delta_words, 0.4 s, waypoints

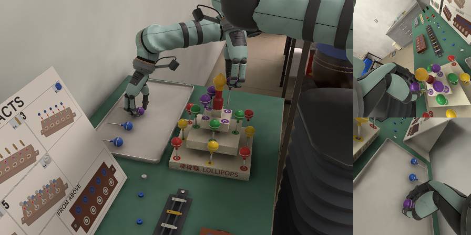R -94 576 941, 12 98 13, -67 17 -72, 19, tips 13 23 104, 20 54 105, 6 55 105. L 136 401 794, -2 100 9, -24 -10 97, 18, tips 12 -23 104, 19 -53 105, 6 -54 105. Base. Camera 1398, 1 54 84, 100 -2 0

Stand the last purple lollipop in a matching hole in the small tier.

R right 0 close 15t500509497i499496499m500495498 L down 20 tipaway 0 close 15t501488497i500504498m500506498 B500500500
